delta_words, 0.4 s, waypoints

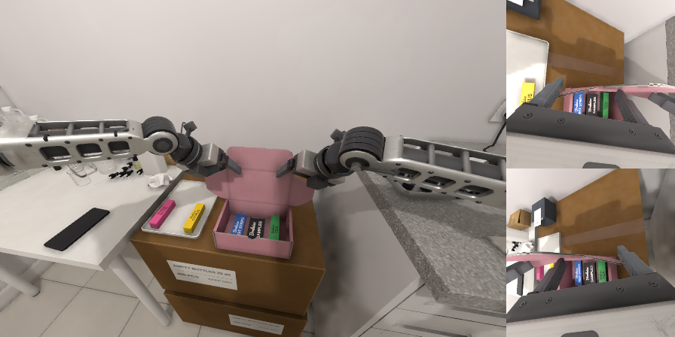R 123 291 383, -30 75 59, 93 37 0, 95. L -90 291 416, 46 75 47, 89 -37 -28, 95. Base. Camera 1206, 0 55 83, 100 0 0

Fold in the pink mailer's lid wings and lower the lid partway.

R left 3 up 1 near 10 tipnear 5 cw 10 tipleft 8 close 12 L right 1 up 2 near 11 tipnear 7 ccw 10 tipright 7 close 8 B500500500
